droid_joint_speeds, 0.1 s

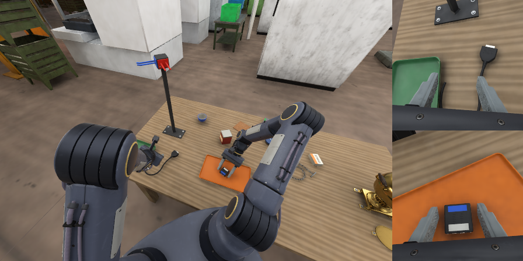R joints 51 47 14 99 -8 60 34, 317 -318 22, -29 60 -74, 91 42 0, 58. L joints -55 54 -40 116 144 17 14, 512 0 126, 60 -26 -76, -70 -63 -33, 58. Torso joints 510. Base. Camera 46 -33 763, 62 -26 -74, -39 -92 0

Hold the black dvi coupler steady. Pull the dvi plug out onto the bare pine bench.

[0.06, -0.05, 0.09, 0.00, -0.05, 0.07, 0.05, 0.47, 0.00, 0.00, 0.00, 0.00, 0.00, 0.00, 0.00, 0.47, 0.000, 0.000, 0.000, 0.00]
